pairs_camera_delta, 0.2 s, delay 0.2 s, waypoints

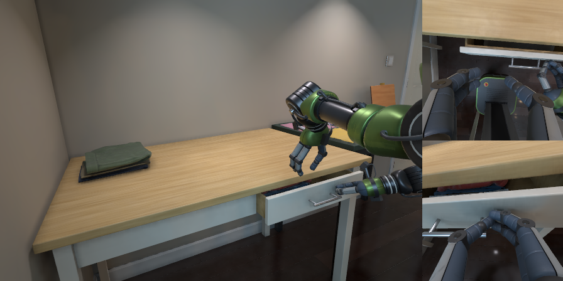R 480 185 879, -44 27 86, 87 -11 48, 0, tips 0 -5 144, 12 3 145, -12 3 146. L 296 84 737, -5 88 47, 92 -14 36, 41, tips 0 30 146, 12 -29 147, -12 -29 147. Base. Camera 1184, -5 -96 -26

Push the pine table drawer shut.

R: position x=-15 y=-9 z=+33 rotation rx=+6.9 ry=-1.1 rz=+2.7 thumb thumb_x=+0 thumb_y=+0 thumb_z=-1 index index_x=+0 index_y=+2 index_z=+1 middle middle_x=+0 middle_y=+0 middle_z=+0 | L: position x=+0 y=+0 z=+0 rotation rx=-0.5 ry=-0.2 rz=+0.1 grip=-1 thumb thumb_x=+0 thumb_y=+0 thumb_z=+0 index index_x=+0 index_y=-1 index_z=+0 middle middle_x=+0 middle_y=+0 middle_z=+0 | base forward=+0 left=+0 turn_left=+0.0
